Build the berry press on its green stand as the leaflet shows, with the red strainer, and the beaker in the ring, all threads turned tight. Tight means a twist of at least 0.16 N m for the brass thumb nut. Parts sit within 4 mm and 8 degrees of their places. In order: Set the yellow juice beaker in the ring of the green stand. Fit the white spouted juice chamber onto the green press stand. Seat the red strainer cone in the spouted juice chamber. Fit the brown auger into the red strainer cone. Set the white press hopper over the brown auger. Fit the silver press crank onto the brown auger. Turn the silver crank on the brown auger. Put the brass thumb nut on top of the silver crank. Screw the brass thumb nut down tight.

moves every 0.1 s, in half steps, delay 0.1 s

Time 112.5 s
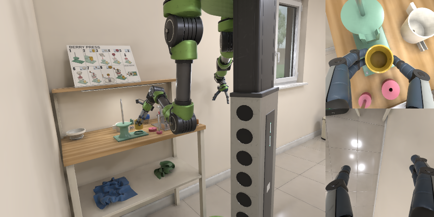C511 R632570681479598501434485573126t500425646i512574647m488574647e616489611 L457573544445583492486501599045t500531645i512469646m488468646e519554454

hold
hold
L499508496
L499518494
L499524494
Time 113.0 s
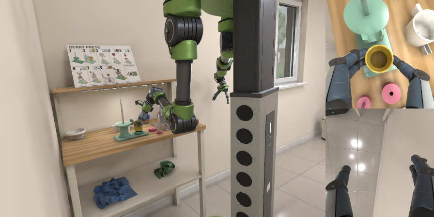C511 R632570681479598501434485573126t500425646i512574647m488574647e616489611 L456574543445583489483502599045t500531645i512469646m488468646e519554454

L501522496
L502518498
L502516498
hold
L500504498
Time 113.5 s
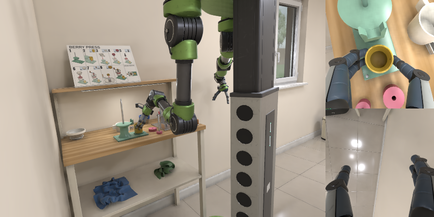C511 R632570681479598501434485573126t500425646i512574647m488574647e616489611 L456579543445583489483502599045t500531645i512469646m488468646e519554453

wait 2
Lt500489498i500510498m500510498
Lt500500501i500501500m500501500
Lt500501500i500499500m500499500
Lt500502500i500497500m500497500
Lt500503499i500496500m500496500
hold
Lt500502500m500499500
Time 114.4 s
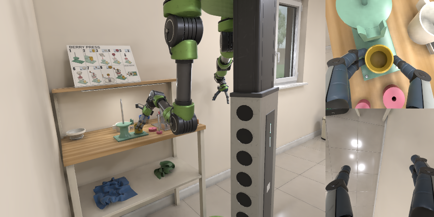C511 R632570681479598501434485573126t500425646i512574647m488574647e616489611 L456580543445583489483502599052t500535645i512465647m488464647e519554453

Lt500502500
L505486497t500505501i500496500m500497500
L514466499i500496500
L525440503t500508501i500492500m500492500
L531420504t500515500i500485500m500485500
L524416517501500504500t500521500i500479500m500479500
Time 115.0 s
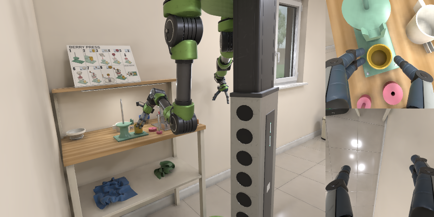C511 R632570681479598501434485573126t500425646i512574647m488574647e616489611 L458575543445583489483502599063t500541646i512460647m488460647e519554453

L504426538500502508500t500520500i500480500m500480500
L478448562499504515500
L453472579498504521500
L434490587497506523500
L424504587497506525500
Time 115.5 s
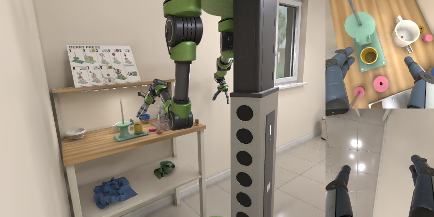C511 R632570681479598501434485573126t500425646i512574647m488574647e616489611 L458562551440580490485501599110t500564646i512437647m488437647e517552465

L419512580499508525500
L415522571501508524500
L421532553500508520500
L437540531
L458536513
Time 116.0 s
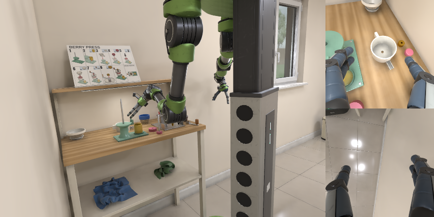C511 R632570681479598501434485573126t500425646i512574647m488574647e616489611 L440564570426567492489501599111t500565646i512436647m488436647e511547478

L480522500503502504500
hold
L499502496
hold
hold
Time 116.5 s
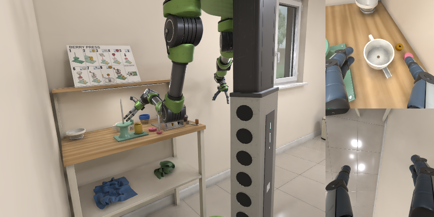C511 R632570681479598501434485573126t500425646i512574647m488574647e616489611 L434569572424564493491500600111t500565646i512436647m488436647e509547478

L487518495
L474536493
L463552491
L462554492t500497500i500503500m500503500
L466550493i500502500m500502500
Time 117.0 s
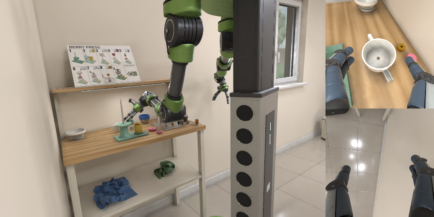C511 R632570681479598501434485573126t500425646i512574647m488574647e616489611 L432573572424564493491500600111t500565646i512436647m488436647e508547478

L472542494500502500500t500490501i500507501m500508501
L481526496t500499500i500501500m500501500
Lt500493501i500506501m500506501
Lt500503499i500499499m500498499
Lt500499499i500502499m500502499
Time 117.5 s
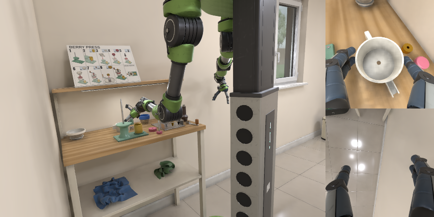C511 R632570681479598501434485573126t500425646i512574647m488574647e616489611 L425582571424564493491500600100t500559646i512441647m488441647e506546478

Lt500498499i500502499m500502499
Li500504500m500504500
Lt500496500i500505500m500505500
Lt500495500i500505500m500505500
Lt500495500i500505500m500505500
Lt500501500i500501500m500501500
Lt500492501i500507501m500507501
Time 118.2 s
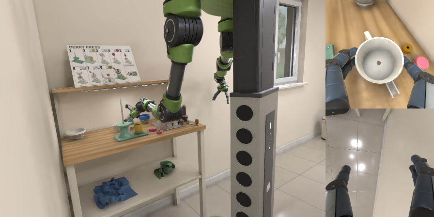C511 R632570681479598501434485573126t500425646i512574647m488574647e616489611 L425582571424564493491500600090t500555645i512447647m488447646e506546478

Lt500482500i500514501m500514501
Lt500473498i500519500m500520500
hold
Li500520499m500521499
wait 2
L501472496
L504442491
L518410478
L533394463
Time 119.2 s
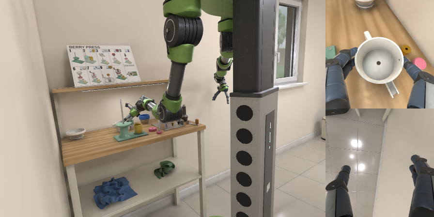C511 R632570681479598501434485573126t500425646i512574647m488574647e616489611 L425578571424564493491500600086t500552645i512449647m488448647e506546478

L546388448500502500500
L551386440500504500500
L553386438500504500500
L549384439500504500500
L547382441498504500500
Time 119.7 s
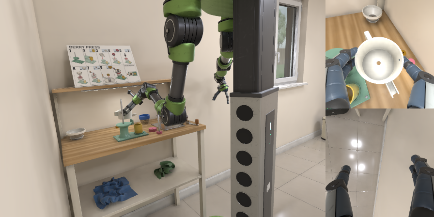C511 R632570681479598501434485573126t500425646i512574647m488574647e616489611 L434555561423564496494499600086t500552645i512449647m488448647e511550471

L544382444498506500500
L540380445498506500500
L531378444500506500500
L513386434500504500500
L494400422500504500500
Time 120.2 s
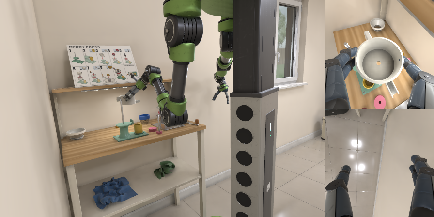C511 R632570681479598501434485573126t500425646i512574647m488574647e616489611 L443529550423564499499500600086t500552645i512449647m488448647e512550471

L472432416
L459464421
L458492435
L468508454500500500500
L482518471
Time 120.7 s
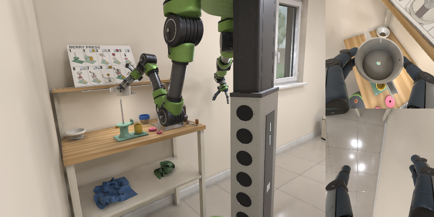C511 R632570681479598501434485573126t500425646i512574647m488574647e616489611 L438516534423564501501500600086t500552645i512449647m488448647e507549470

L493526485
L499530494
L499528496
L499520496
hold
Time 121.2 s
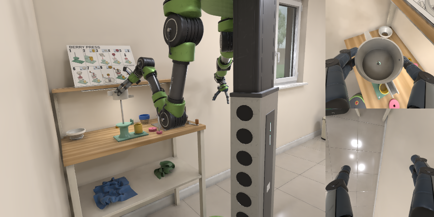C511 R632570681479598501434485573126t500425646i512574647m488574647e616489611 L436522531423564501501500600086t500552645i512449647m488448647e509551465

L499502496500500500500
hold
hold
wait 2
L499502496500502498500
L499508496
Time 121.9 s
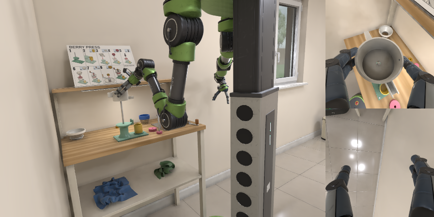C511 R632570681479598501434485573126t500425646i512574647m488574647e616489611 L436523531423564501501500600086t500552645i512449647m488448647e510552464

L499514496
L502512498
hold
hold
hold
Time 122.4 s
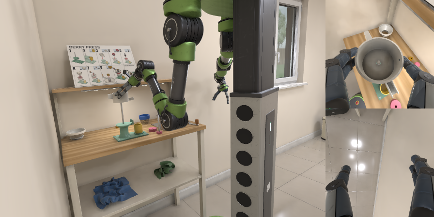C511 R632570681479598501434485573126t500425646i512574647m488574647e616489611 L436525531424565501502500600086t500552645i512449647m488448647e510552463

L499524496
L499552496
L499582496
L501598496
L501608496
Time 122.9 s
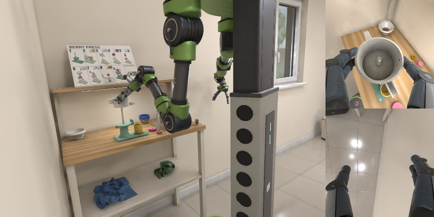C511 R632570681479598501434485573126t500425646i512574647m488574647e616489611 L436535531424565501502500600086t500552645i512449647m488448647e514553458

L501608496
L501596496
L501580496
L499560496
L499542496
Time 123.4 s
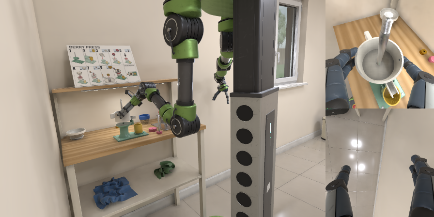C511 R632570681479598501434485573126t500425646i512574647m488574647e616489611 L436556531424565501502500600086t500552645i512449647m488448647e521555447

L499524496
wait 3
Lt500487500i500510500m500510500
Lt500499500i500500501m500500501
Lt500501500i500499500m500499500
Lt500503500i500497500m500497500
Lt500503500i500497500m500497500
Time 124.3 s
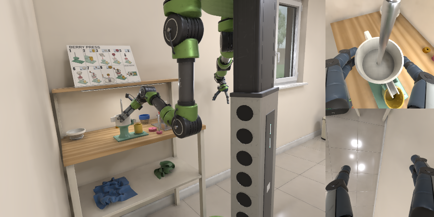C511 R632570681479598501434485573126t500425646i512574647m488574647e616489611 L436560531424565501502500600090t500554645i512447647m488446647e522555445

Lt500503500i500497500m500497500
Lt500503500i500499500m500499500
Lt500502500i500499500
L510486498t500504500i500496500m500496500
L524466497
L540440498t500502500i500498499m500498499
L555420497
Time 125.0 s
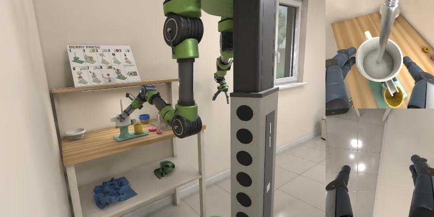C511 R632570681479598501434485573126t500425646i512574647m488574647e616489611 L437558531424564501502500600101t500560645i512442647m488441647e522555444

L569418506504506499500
L586428523505518497500i500499500
L598446541509530494500
L605462552511538494500
L604476560513542493500
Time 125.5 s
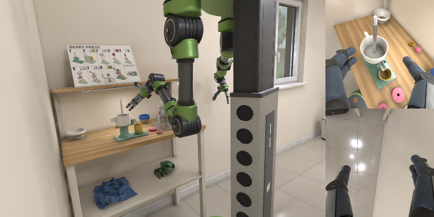C511 R632570681479598501434485573126t500425646i512574647m488574647e616489611 L453543535425565510511497599102t500560645i512441646m488441646e522555446

L606484566513542493500
L604488570515542493500
L605490572515542493500m500500501
L605488572514542491500
L604486570512542491500
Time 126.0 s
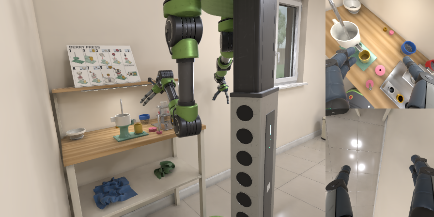C511 R632570681479598501434485573126t500425646i512574647m488574647e616489611 L476539550435566538540487591102t500560645i512441646m488441646e523555445

L606484570512542491500
L608480566512540491500
L609476563510540490500
L609472561510540488500
L607474564510540488500
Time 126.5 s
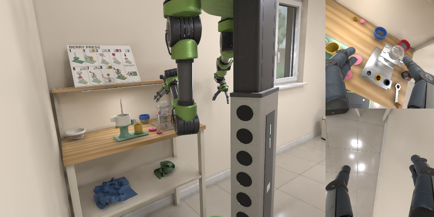C511 R632570681479598501434485573126t500425646i512574647m488574647e616489611 L499535566454565560563477574102t500560645i512441646m488441647e522555450

L606478568510538488500
L597490576508536488500
L589506586506532491500
L573526595506528491500
L556542603505524493500
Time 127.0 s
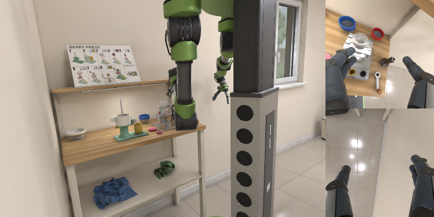C511 R632570681479598501434485573126t500425646i512574647m488574647e616489611 L522532582477564573579468553102t500560645i512441646m488441647e523553462

L538556604503520495500
L524566605502516498500
L511572604
L501576604500504500500
L490578602496498503500
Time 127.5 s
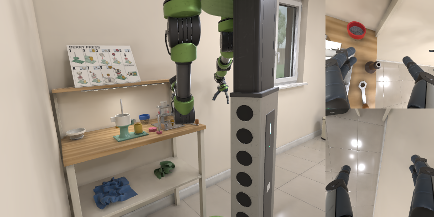C511 R632570681479598501434485573126t500425646i512574647m488574647e616489611 L531544605490564576584465541102t500560645i512441646m488441647e523549476

L480578602493492506500
L468570592489484508500
L455554577484474511500
L448536556482466512500
L446516534480462514500
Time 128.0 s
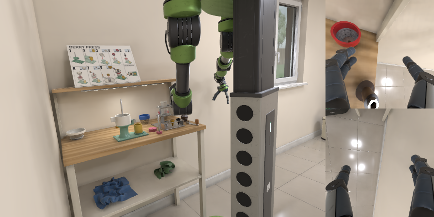C511 R632570682479598501434485573126t500425646i512574647m488574647e616489611 L527560627481568571582471549102t500560645i512441646m488441647e523541492

L446504517480462514500
L444494505478462513500
L443490500478460513500
L442490494478460513500
L445496493482464510500
